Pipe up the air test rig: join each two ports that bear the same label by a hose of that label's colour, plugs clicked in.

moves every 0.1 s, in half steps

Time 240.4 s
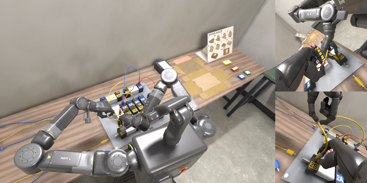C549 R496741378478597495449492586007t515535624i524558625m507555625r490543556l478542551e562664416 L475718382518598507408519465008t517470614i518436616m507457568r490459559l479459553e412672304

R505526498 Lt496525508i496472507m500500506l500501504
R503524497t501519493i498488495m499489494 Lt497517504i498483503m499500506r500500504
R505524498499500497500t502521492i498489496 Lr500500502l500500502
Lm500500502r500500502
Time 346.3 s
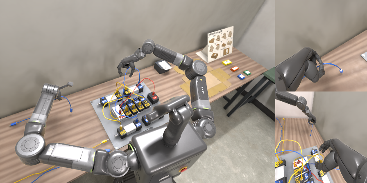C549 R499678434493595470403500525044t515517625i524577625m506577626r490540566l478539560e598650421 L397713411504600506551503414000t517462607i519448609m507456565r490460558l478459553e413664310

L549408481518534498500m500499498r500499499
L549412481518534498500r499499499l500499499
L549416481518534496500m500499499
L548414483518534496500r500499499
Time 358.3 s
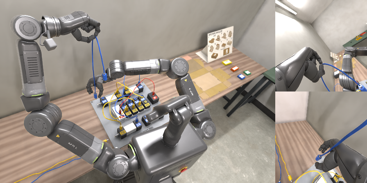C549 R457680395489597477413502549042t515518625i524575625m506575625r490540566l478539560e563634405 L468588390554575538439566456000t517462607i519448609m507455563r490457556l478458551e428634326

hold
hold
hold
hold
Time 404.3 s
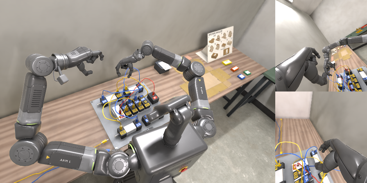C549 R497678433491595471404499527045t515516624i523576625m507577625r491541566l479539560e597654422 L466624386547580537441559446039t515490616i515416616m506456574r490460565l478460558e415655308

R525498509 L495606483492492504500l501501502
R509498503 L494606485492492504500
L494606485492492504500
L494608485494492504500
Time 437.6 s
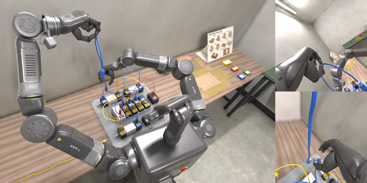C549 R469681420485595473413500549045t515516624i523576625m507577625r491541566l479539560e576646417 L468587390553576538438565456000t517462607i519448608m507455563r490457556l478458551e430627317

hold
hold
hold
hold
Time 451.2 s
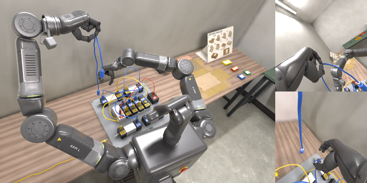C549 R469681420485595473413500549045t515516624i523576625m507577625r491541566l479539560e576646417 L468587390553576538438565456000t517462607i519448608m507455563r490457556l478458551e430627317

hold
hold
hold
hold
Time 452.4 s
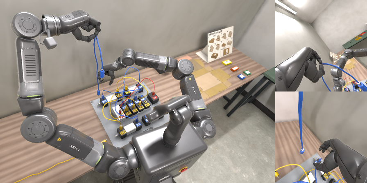C549 R469681420485595473413500549045t515516624i523576625m507577625r491541566l479539560e576646417 L468587390553576538438565456000t517462607i519448608m507455563r490457556l478458551e430627317

hold
hold
hold
hold
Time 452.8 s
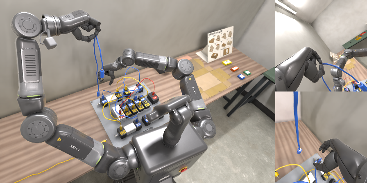C549 R469681420485595473413500549045t515516624i523576625m507577625r491541566l479539560e576646417 L468587390553576538438565456000t517462607i519448608m507455563r490457556l478458551e430627317

hold
hold
hold
hold
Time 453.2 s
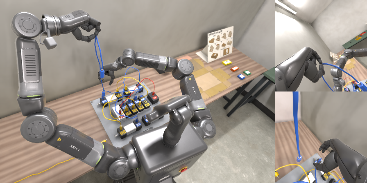C549 R469681420485595473413500549045t515516624i523576625m507577625r491541566l479539560e576646417 L468587390553576538438565456000t517462607i519448608m507455563r490457556l478458551e430627317

hold
hold
hold
hold
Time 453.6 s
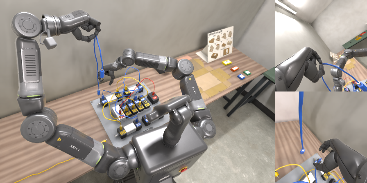C549 R469681420485595473413500549045t515516624i523576625m507577625r491541566l479539560e576646417 L468587390553576538438565456000t517462607i519448608m507455563r490457556l478458551e430627317

hold
hold
hold
hold
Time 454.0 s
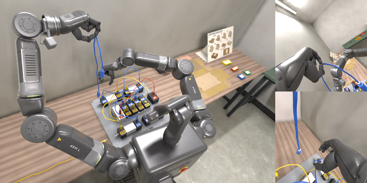C549 R469681420485595473413500549045t515516624i523576625m507577625r491541566l479539560e576646417 L468587390553576538438565456000t517462607i519448608m507455563r490457556l478458551e430627317

hold
hold
hold
hold
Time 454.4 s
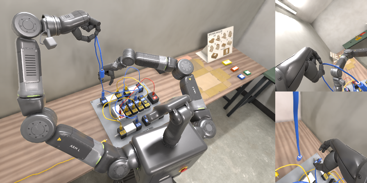C549 R469681420485595473413500549045t515516624i523576625m507577625r491541566l479539560e576646417 L468587390553576538438565456000t517462607i519448608m507455563r490457556l478458551e430627317

hold
hold
hold
hold
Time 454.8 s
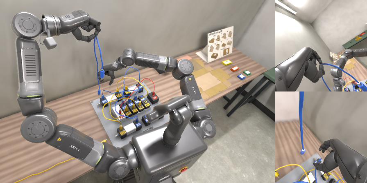C549 R469681420485595473413500549045t515516624i523576625m507577625r491541566l479539560e576646417 L468587390553576538438565456000t517462607i519448608m507455563r490457556l478458551e430627317

hold
hold
hold
hold
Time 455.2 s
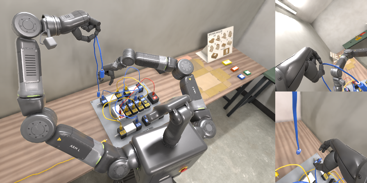C549 R469681420485595473413500549045t515516624i523576625m507577625r491541566l479539560e576646417 L468587390553576538438565456000t517462607i519448608m507455563r490457556l478458551e430627317

hold
hold
hold
hold
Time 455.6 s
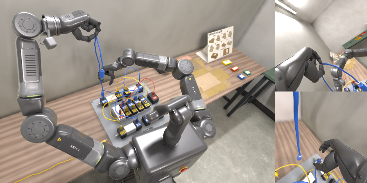C549 R469681420485595473413500549045t515516624i523576625m507577625r491541566l479539560e576646417 L468587390553576538438565456000t517462607i519448608m507455563r490457556l478458551e430627317

hold
hold
hold
hold
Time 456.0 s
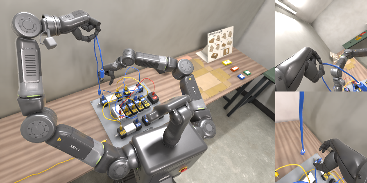C549 R469681420485595473413500549045t515516624i523576625m507577625r491541566l479539560e576646417 L468587390553576538438565456000t517462607i519448608m507455563r490457556l478458551e430627317

hold
hold
hold
hold
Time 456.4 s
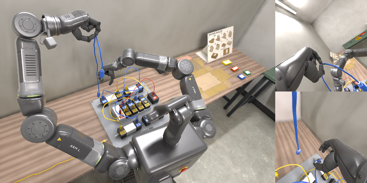C549 R469681420485595473413500549045t515516624i523576625m507577625r491541566l479539560e576646417 L468587390553576538438565456000t517462607i519448608m507455563r490457556l478458551e430627317

hold
hold
hold
hold
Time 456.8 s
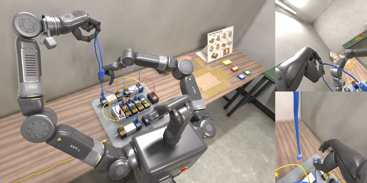C549 R469681420485595473413500549045t515516624i523576625m507577625r491541566l479539560e576646417 L468587390553576538438565456000t517462607i519448608m507455563r490457556l478458551e430627317

hold
hold
hold
hold
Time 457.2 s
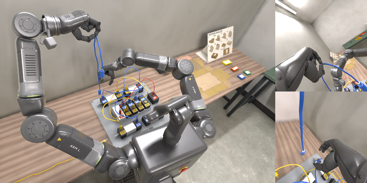C549 R469681420485595473413500549045t515516624i523576625m507577625r491541566l479539560e576646417 L468587390553576538438565456000t517462607i519448608m507455563r490457556l478458551e430627317

hold
hold
hold
hold
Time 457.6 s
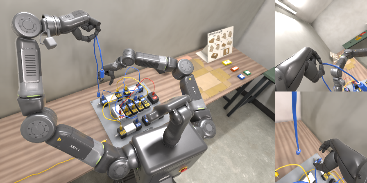C549 R469681420485595473413500549045t515516624i523576625m507577625r491541566l479539560e576646417 L468587390553576538438565456000t517462607i519448608m507455563r490457556l478458551e430627317

hold
hold
hold
hold
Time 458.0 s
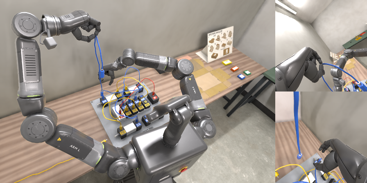C549 R469681420485595473413500549045t515516624i523576625m507577625r491541566l479539560e576646417 L468587390553576538438565456000t517462607i519448608m507455563r490457556l478458551e430627317

hold
hold
hold
hold
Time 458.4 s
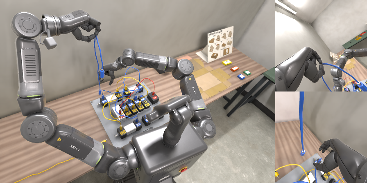C549 R469681420485595473413500549045t515516624i523576625m507577625r491541566l479539560e576646417 L468587390553576538438565456000t517462607i519448608m507455563r490457556l478458551e430627317

hold
hold
hold
hold
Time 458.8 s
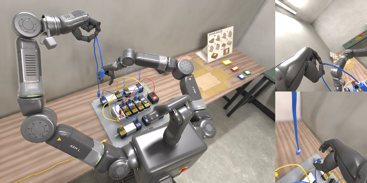C549 R469681420485595473413500549045t515516624i523576625m507577625r491541566l479539560e576646417 L468587390553576538438565456000t517462607i519448608m507455563r490457556l478458551e430627317

hold
hold
hold
hold
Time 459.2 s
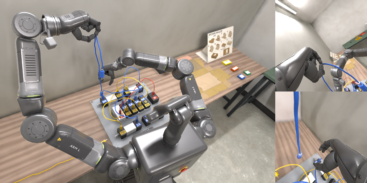C549 R469681420485595473413500549045t515516624i523576625m507577625r491541566l479539560e576646417 L468587390553576538438565456000t517462607i519448608m507455563r490457556l478458551e430627317

hold
hold
hold
hold
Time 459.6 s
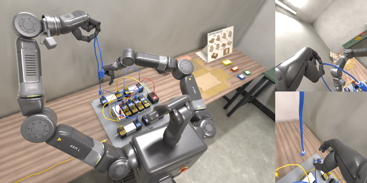C549 R469681420485595473413500549045t515516624i523576625m507577625r491541566l479539560e576646417 L468587390553576538438565456000t517462607i519448608m507455563r490457556l478458551e430627317

hold
hold
R495508483502500501500t500501500m500499500
R488518468504500499500t500505500i500498500m500497500l500500499
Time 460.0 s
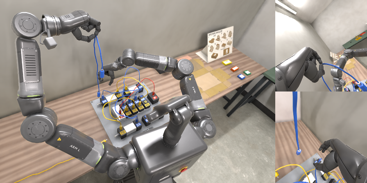C549 R469682419485595474413500550045t515517624i523576625m507577625r491541566l479539560e576646416 L469587390553576538438565456000t517462607i519448608m507455563r490457556l478458551e430627317

R483528456506500496500t500502500i500499500m500498500l501500500
R481530451508500496500t500505500i500497500m500498500l500500499
R480528449508500496500t500499500i501500500m500501500l500500501
R481520451505500498500m500501500
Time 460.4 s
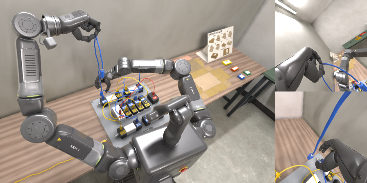C549 R465688409488597479413500550039t515521624i524574625m506575625r491541566l479539559e571645414 L468587390553576538439565456000t517462607i519448608m507455563r490457556l478458551e430627317

R483508456i500501500
R482498460e476486483
R483490464e475482481
R485488469
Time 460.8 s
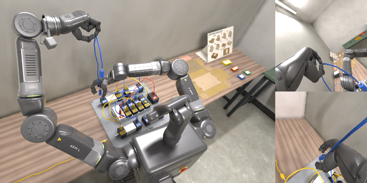C549 R460689401489597479413500550042t515519624i524575625m507576625r491541566l479539560e566642411 L468587390553576538438565456000t517462607i519448608m507455563r490457556l478458551e430627317

R488490475
R491492478
R493492483
R496494486e488506498
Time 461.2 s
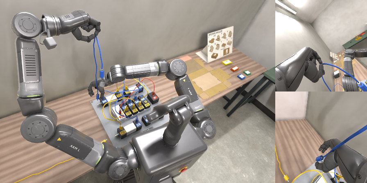C549 R458688396488597479413500550042t515519624i524575625m507576625r491541566l479539560e563640409 L468587390553576538438565456000t517462607i519448608m507455563r490457556l478458551e430627317

R499496491e491510501
hold
hold
hold
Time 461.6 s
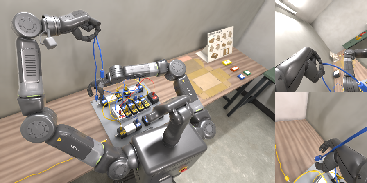C549 R457688395488597479413500550042t515519624i524575625m507576625r491541566l479539560e563642409 L468587390553576538439565456000t517462607i519448608m507455563r490457556l478458551e430627317

hold
hold
hold
hold
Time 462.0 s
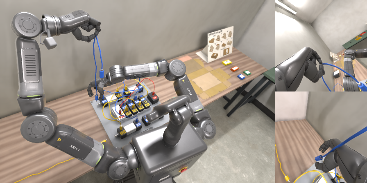C549 R457687395488597479413500550042t515519624i524575625m507576625r491541566l479539560e563642409 L468587390553576538438565456000t517462607i519448608m507455563r490457556l478458551e430627317

hold
hold
hold
hold
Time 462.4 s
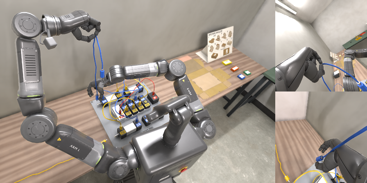C549 R457688395488597479413500550042t515519624i524575625m507576625r491541566l479539560e563642409 L468587390553576538438565456000t517462607i519448608m507455563r490457556l478458551e430627317

hold
hold
hold
hold
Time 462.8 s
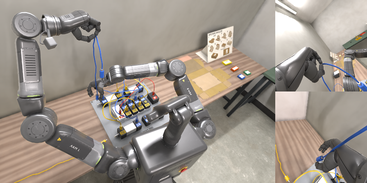C549 R457688395488597479413500550042t515519624i524575625m507576625r491541566l479539560e563642409 L468587390553576538438565456000t517462607i519448608m507455563r490457556l478458551e430627317

hold
hold
hold
hold
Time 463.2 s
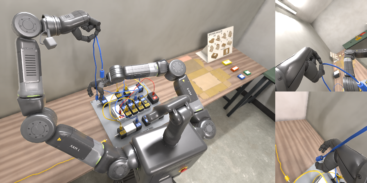C549 R457688395488597479413500550042t515519624i524575625m507576625r491541566l479539560e563642409 L468587390553576538438565456000t517462607i519448608m507455563r490457556l478458551e430627317

hold
hold
hold
hold
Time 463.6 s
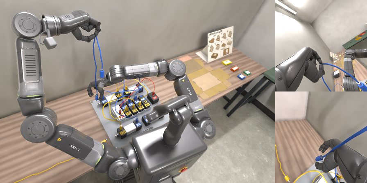C549 R457688395488597479413500550042t515519624i524575625m507576625r491541566l479539560e563642409 L468587390553576538438565456000t517462607i519448608m507455563r490457556l478458551e430627317

R508494496t500504500i500496500m500495500
R513490494503500499500i500495500
R515486493t500504500i500495500m500495500
R513488492t500503500i500495500m500495500
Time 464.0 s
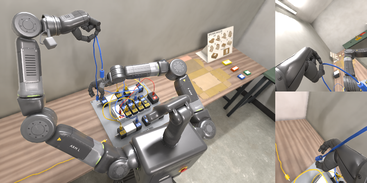C549 R459686395489597480413500549033t515522624i524570625m507571625r491541566l479539560e564640409 L468587390553576538438565456000t517462607i519448608m507455563r490457556l478458551e430627317

R510492495t500503500i500495500m500495500
Rt500503500i500495500m500495500
Rt500503500i500495500m500495500
Rt500504500i500495500m500495500
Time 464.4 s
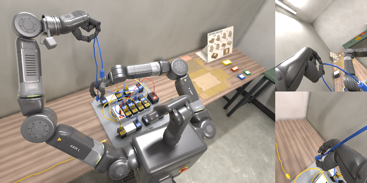C549 R460685394489597480413500550024t515526624i524564625m506565625r491541566l479539560e564640409 L468587390553576538438565456000t517462607i519448608m507455563r490457556l478458551e430627317

Rt500504500i500495500m500495500
Rt500504500i500495500m500495500
Rt500504500i500495500m500495500
Rt500504500i500495500m500494500
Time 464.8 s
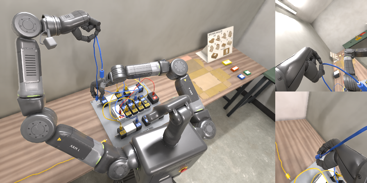C549 R460686394489597480413500550014t515530624i524559626m506558626r491541566l479539560e564640409 L468587390553576538438565456000t517462607i519448608m507455563r490457556l478458551e430627317

Rt500499500i500499500m500494500
Rm500494500
Rt501507498i499495498m500498498l500500499
Rt501517496i499492498m499497497r499500497l500500497
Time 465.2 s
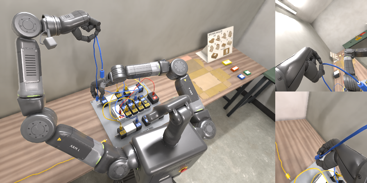C549 R460686394489597480413500550012t515528624i524557626m507553626r491541566l479539560e564640409 L468587390553576538438565456000t517462607i519448608m507455563r490457556l478458551e430627317

Rt501514496i499494498l501500497
Rt501514497i498492498m499496498r500500497
Rt501514496i497489496m500495498r500500497l501501497
Rt502514496i497487495
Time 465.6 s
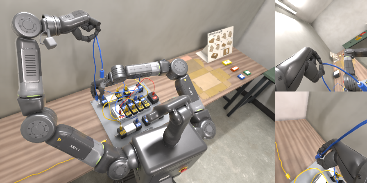C549 R460686394489597480413500550007t515533624i524558626m506552624r490541562l479539556e564640409 L468587390553576538438565456000t517462607i519448608m507455563r490457556l478458551e430627317

Rt502516495i497486495m500495498r500500497l500500498
Rr500501497l500500498
Rm500496498l500500498
B500493500
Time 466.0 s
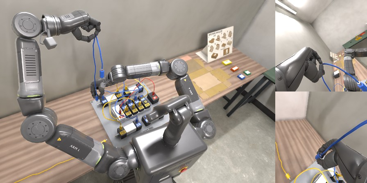C549 R460686394489597480413500550006t514533624i525557626m506551624r490541558l479540553e564640409 L468587390553576538438565456000t517462607i519448608m507455563r490457556l478458551e430627317

Rm500497499r500501498l500501498 B499481499
B498468498
B498457497
Ri497486495r499501499l500501499 B498447497
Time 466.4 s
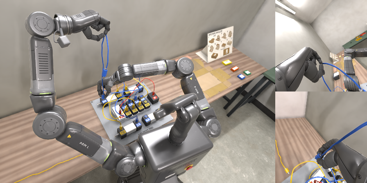C549 R471686399489597481413500550006t514533624i525557626m506551624r490542557l478541551e578640413 L480587394554576537438565456000t517462607i519448608m507455563r490457556l478458551e442626322

B498440497
B497439497
B497438496
B497441497
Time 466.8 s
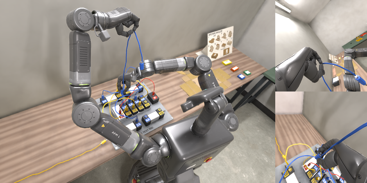C549 R498685408489597480414500551006t514533624i526557626m506551625r490543556l478542551e603640421 L507587404554576537438565457000t517462607i519448608m507455563r490457556l478458551e467627332

B498446497
Rt504516495i495486494m500498499 B498454497
B499465498
B499477499
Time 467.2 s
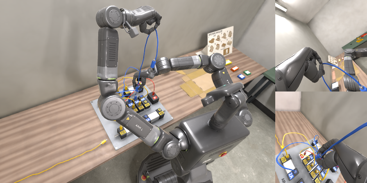C549 R519685416488597481414500552006t515533624i524558626m506551624r489543556l478542551e622640427 L528587411554576536437565457000t517462607i519448608m507455563r490457556l478458551e487627339

B500490500
hold
hold
Rm500501500
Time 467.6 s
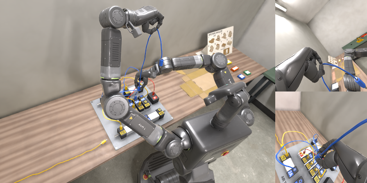C549 R519686416489597481414500551006t516533624i523558626m506550624r489543556l478542551e625640428 L528587412554576536438565457000t517462607i519448608m507455563r490457556l478458551e489627340

hold
hold
hold
hold
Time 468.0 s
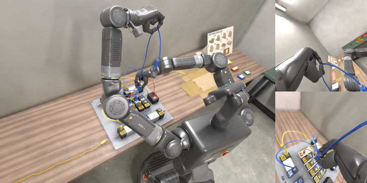C549 R520685417488597481414500552006t516533624i523558626m506551624r489543556l478542551e625640429 L529587412554576536437565457000t517462607i519448608m507455563r490457556l478458551e489627340

hold
R509502518504496501500 L502504513497496503500
R520504541508490501500 L508510532494490506500e507500523
R532506566512484502500t501516495i497484494m500500501 L513518553491486507500e509504535
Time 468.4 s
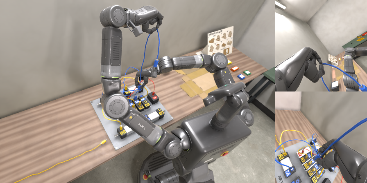C549 R521686420489598483413498549006t516533624i523558626m506551624r489543556l478542551e627641430 L529588415551578536438563454000t517462607i519448608m507455563r490457556l478458551e490627342

R538510581514482503500 L511524565490482509500e513500534
R537522587516480501500 L508534568490478511500e514496526
R534532584518480502500 L506544563490478511500
R529548569516482501500i498483493 L497562550488478511500
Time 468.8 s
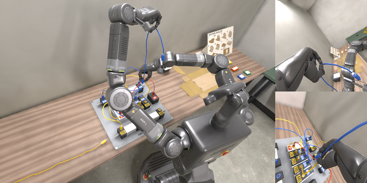C549 R528691439489599493407492535006t515533624i523558627m506551625r489543556l478542551e635649436 L529596429541584536441554440000t517462607i519448608m507455563r490457556l478458551e492626348

R525564555513486500500t502517495i499487496m500494497 L492578535488478511500
R517578536508490501500e515546518 L488590517490480511500
R512582521504494501500i497487496 L482594502490480511500
R507586509 L478598490490480511500
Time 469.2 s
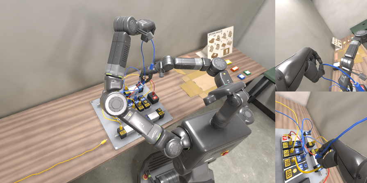C549 R531707448489599498404490527004t515534624i525558627m506549624r489543556l478542551e639659440 L526615434529590534447544428000t517462607i519448608m507455563r490457556l478458551e487631343

R505586504502500501500e499542508 L478598484490482511500
R504584499e496534505 L479596482490482509500
R503578497e492534504 L478590484489482509500
R503568499e490536503 L482578485491486507500
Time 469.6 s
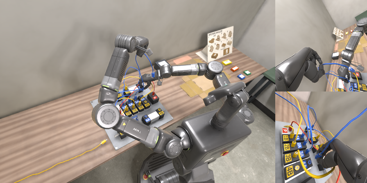C549 R532725448489599499404490527003t515535624i526558627m506548623r489543556l478542551e639667442 L520636431518594530455535418000t517462607i519448608m507455563r490457556l478458551e480638333

R503556499e493530502 L485562488494488506500
R503544499 L489548490494490506500
R503530499 L493534491494494504500
R503514499t502517494i496485495m499496498 L498518495497496503500
